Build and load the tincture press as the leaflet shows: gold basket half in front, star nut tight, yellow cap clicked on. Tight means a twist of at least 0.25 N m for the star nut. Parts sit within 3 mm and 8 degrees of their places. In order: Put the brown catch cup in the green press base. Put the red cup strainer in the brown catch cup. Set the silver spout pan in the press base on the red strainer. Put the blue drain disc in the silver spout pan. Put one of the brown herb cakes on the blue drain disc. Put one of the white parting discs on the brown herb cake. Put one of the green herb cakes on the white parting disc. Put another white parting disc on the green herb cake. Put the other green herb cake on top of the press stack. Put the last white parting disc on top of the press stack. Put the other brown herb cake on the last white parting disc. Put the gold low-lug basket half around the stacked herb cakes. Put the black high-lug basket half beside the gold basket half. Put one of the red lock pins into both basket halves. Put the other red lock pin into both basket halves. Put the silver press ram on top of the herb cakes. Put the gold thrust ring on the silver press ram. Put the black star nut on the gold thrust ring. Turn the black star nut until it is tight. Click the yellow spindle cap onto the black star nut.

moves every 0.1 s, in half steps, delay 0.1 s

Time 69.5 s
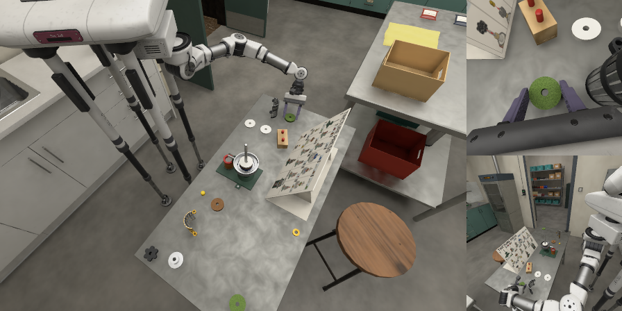C557 R570726456481579442405500531057e500656524

R474440455
R464436440
R460434431e501456506
R455434426
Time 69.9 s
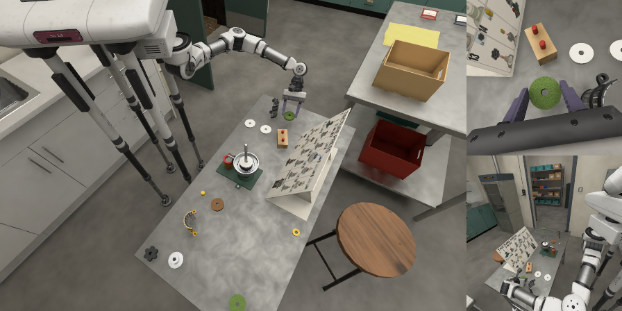C557 R564714446481579442405500531057e499649527

R454436424
R454438424
R454438424
R452438423
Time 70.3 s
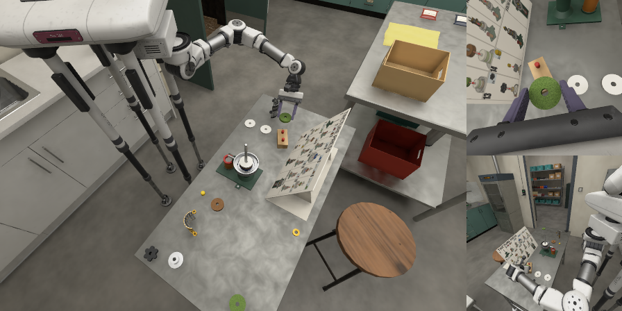C557 R555701430482579442405500531057e501640526

R452438423
R452440423
R452442423
R452442423
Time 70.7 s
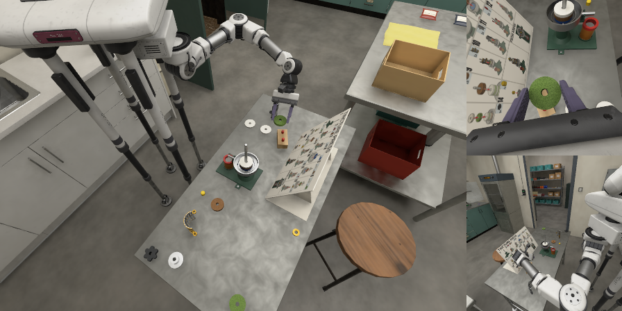C557 R546688414482579441405501530057e505632522

R451442422
R449442422
R449444422
R447446423e523446451
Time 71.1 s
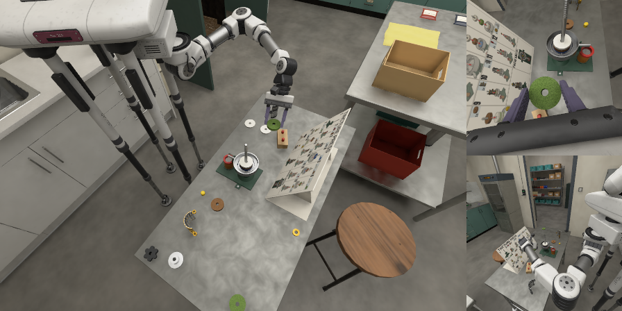C557 R535676398482579441405501531057e510623514

R446446422
R443448423500500500500
R443454428
R450466442
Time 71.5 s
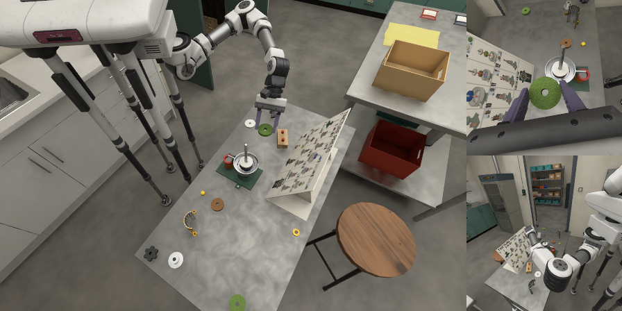C557 R524665382482579441405501530057e514611503

R459478457
R476490478
hold
R500500500
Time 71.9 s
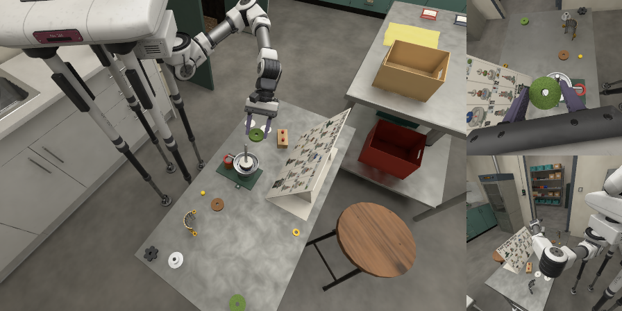C557 R517661375482579441405501530057e515608499

hold
R499500498
R484502490e507510492
R469502482e514516487
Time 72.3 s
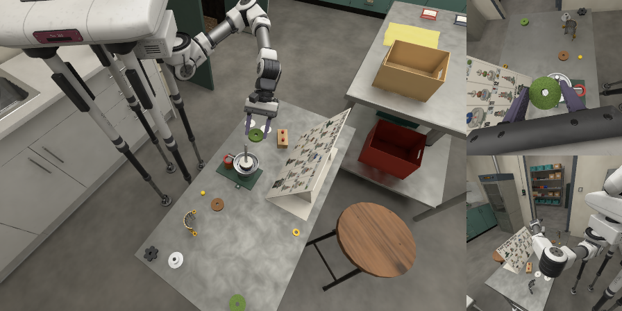C557 R516661374482579441405500530057e515608498

R463504478e512508483
R466506481e506494481
R472512484e504492485
R481516489e503496488
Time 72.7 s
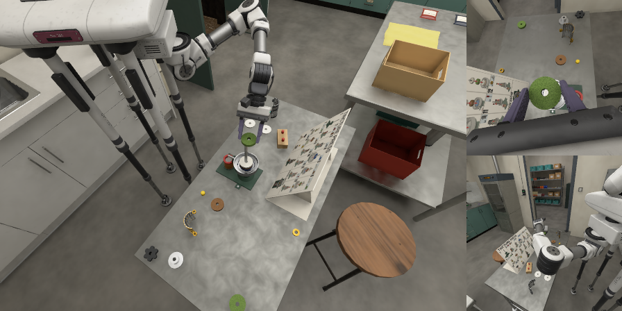C557 R509662370482579441405501530057e517608495

R488520494e503502492
R497522499e504506498
R500524500e504506498
R500526500e505508496
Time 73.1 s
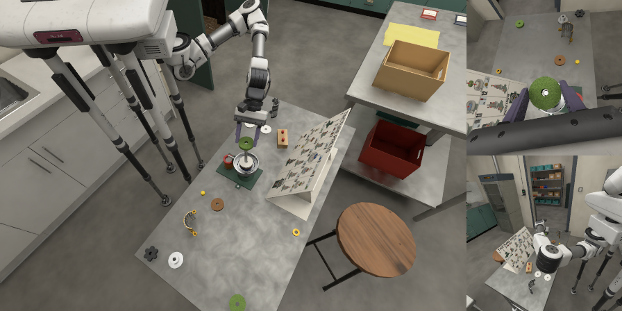C557 R508667369481579441405501531057e518609494

R500534500e505510497
R501546502e507514497
R503562501e510518493
R502572499e512522488
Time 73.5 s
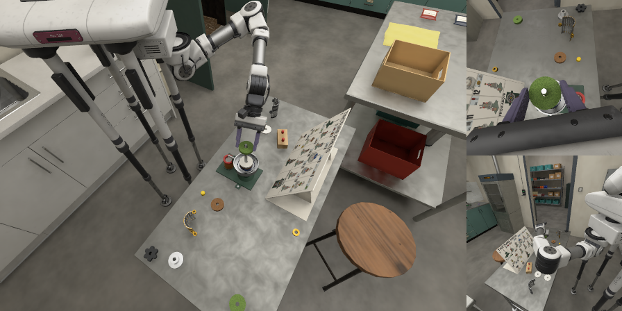C557 R507676369481579441405500531057e519612493

R502578499e513524485
R503576501
R503566501
R502552499
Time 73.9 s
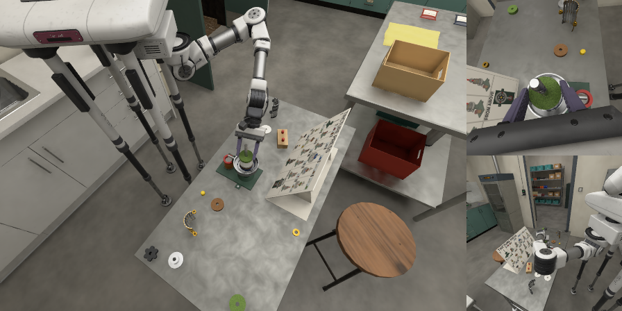C557 R507692369481579441405500531057e522617490

R502538499
R503526501500500500514
R502514499500500500510
hold
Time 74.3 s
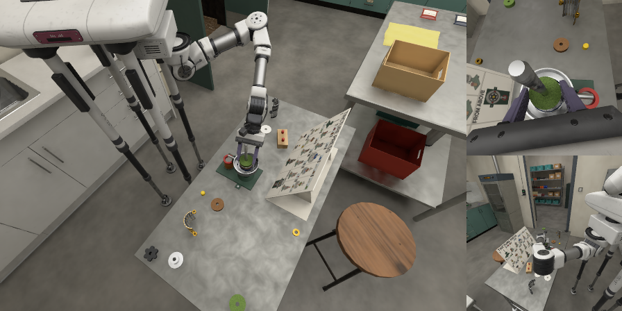C557 R507697369481578441405500531057e523620489

hold
hold
hold
hold
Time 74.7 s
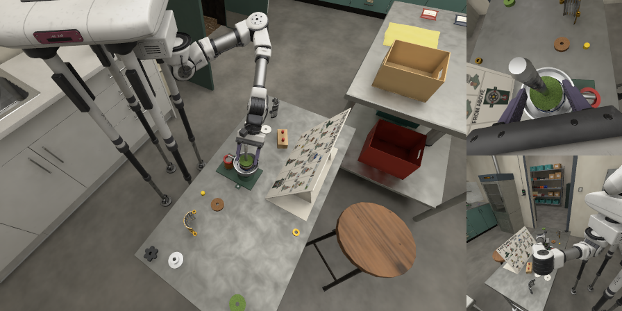C557 R508698369481579441405500531067e523620488

hold
hold
R501482502
R502466508
R507466528500498500500
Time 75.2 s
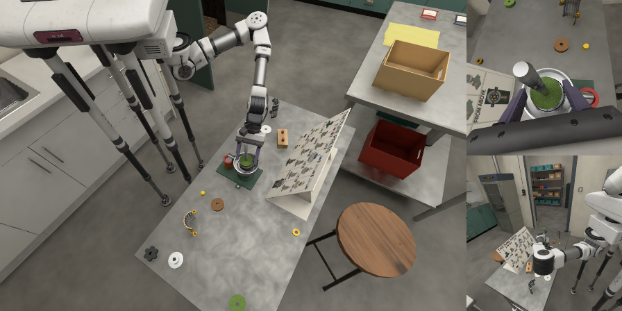C557 R508694370481579441405500531067e522619490

R515476553500496500510
R520482579500496500500
R522484596500496500500
R522486605500496500500
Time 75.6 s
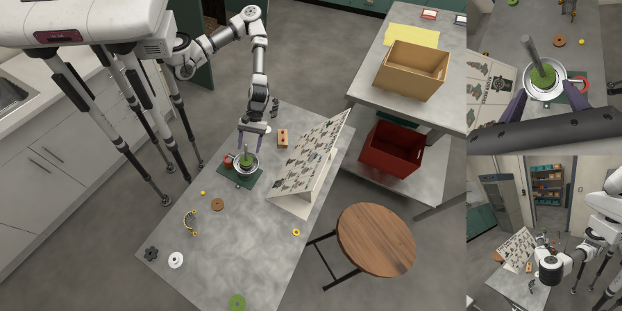C557 R511690384483579441404501528076e514619506

R523490607501496502500
R520494606501494502500
R520498606
R518500607500496500500
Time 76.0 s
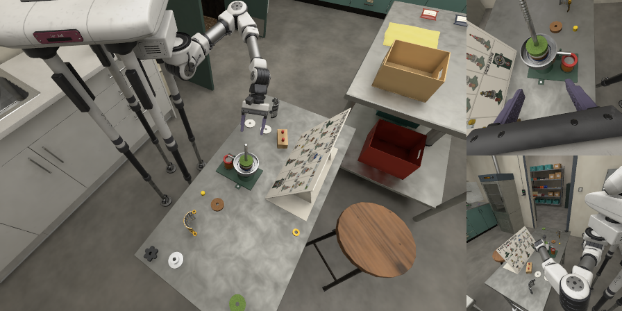C557 R516688406485579440403500524077e498623526

R521500608500494500500
R521502608500494500500e409516560
R521506608500496500500
R518510607501496502500
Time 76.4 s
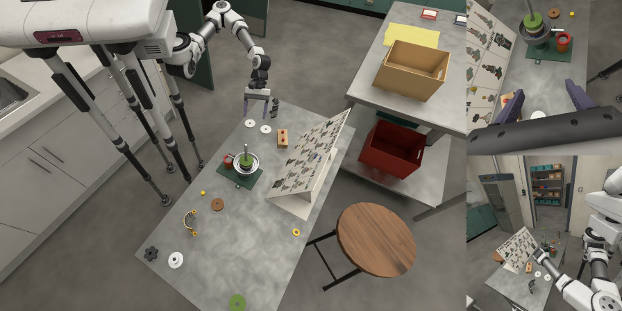C557 R520689429488578439402501521077e479628540

R518512607501494502500
R519518604502494499500
R518524596502496499500
R514530575500496500500
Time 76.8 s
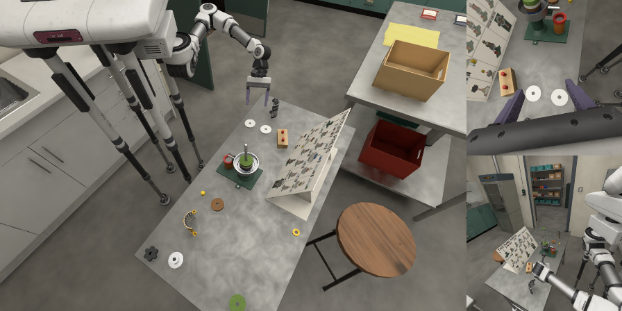C557 R524692450490579439401501517077e463633546

R508532549
R504520522
R501508506503500501500
hold
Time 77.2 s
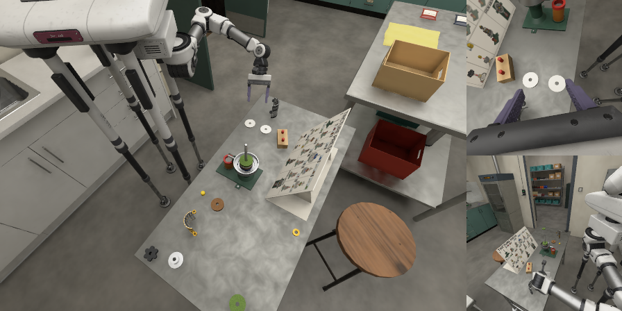C557 R525696457491579439401500516077e459636547

R500500500
hold
B497497500
B492491500
B486483500
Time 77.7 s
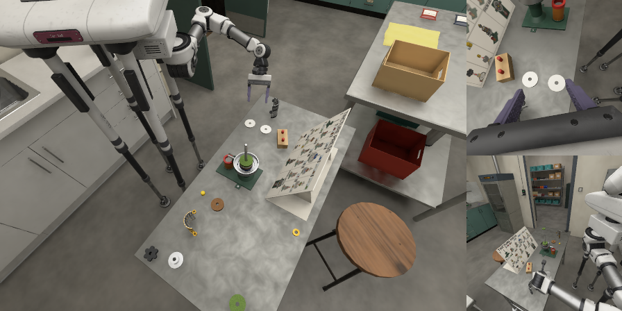C557 R524697456490579439401500516077e458635546

B482477500
B477471500
B473466500
B470462500
